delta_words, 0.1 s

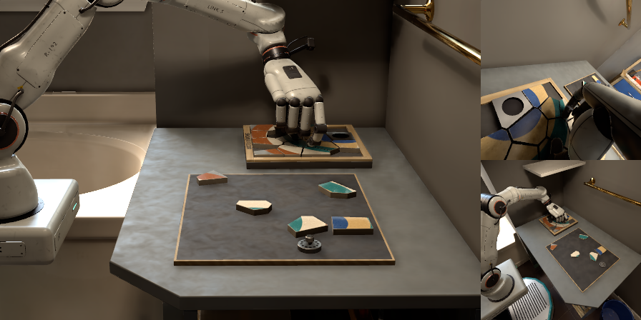R 140 506 1629, 2 100 0, 44 -1 -90, 30, tips 24 31 155, 23 101 157, 9 64 90, -14 61 80, -31 59 72. Base. Camera 535, 0 32 95, 100 0 0

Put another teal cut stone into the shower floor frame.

R right 0 open 3t500498500i500502500m500500500r500500500l500500501 B500500500
